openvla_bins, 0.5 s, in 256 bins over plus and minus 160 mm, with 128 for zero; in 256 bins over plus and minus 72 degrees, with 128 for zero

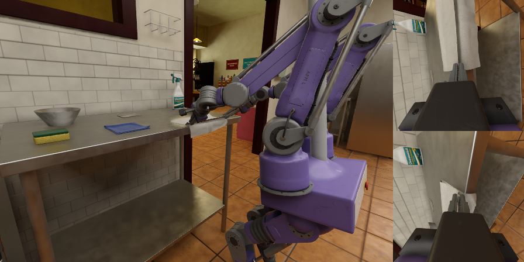R 173 -90 1079, -67 42 61, 39 90 -19, 6. L -22 -43 881, -28 31 91, 39 90 -19, 2. Camera 1102, 2 -97 -25

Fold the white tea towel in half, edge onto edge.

109 78 135 117 131 118 17 107 78 137 117 131 118 0
